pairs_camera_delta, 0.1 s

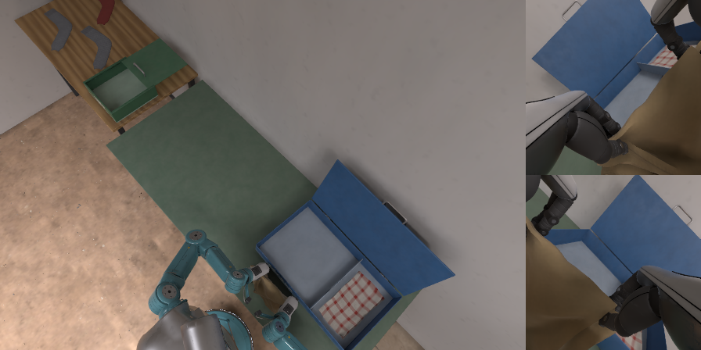R 109 559 1514, 4 32 95, 68 -70 21, 4, tips 16 34 125, 22 52 126, 4 54 125. L -3 436 1563, 6 34 94, -82 55 -15, 2, tips 15 -31 125, 22 -48 125, 2 -48 126. Base. Camera 1827, 4 -41 -91

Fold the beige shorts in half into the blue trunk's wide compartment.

R: position x=+1 y=+0 z=+0 rotation rx=-0.2 ry=+0.0 rz=+0.0 grip=-4 thumb thumb_x=+3 thumb_y=+34 thumb_z=-15 index index_x=-3 index_y=-24 index_z=-12 middle middle_x=+0 middle_y=-8 middle_z=-4 | L: position x=+0 y=-1 z=+1 rotation rx=+0.0 ry=-0.2 rz=+0.0 grip=-2 thumb thumb_x=+4 thumb_y=-36 thumb_z=-15 index index_x=-3 index_y=+21 index_z=-11 middle middle_x=+4 middle_y=+12 middle_z=-7
